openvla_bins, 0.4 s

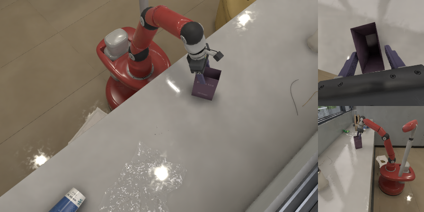R 183 -128 1105, 32 52 79, -32 85 -43, 65. Camera 1882, 0 -45 -89

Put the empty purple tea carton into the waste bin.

137 130 127 128 129 128 143
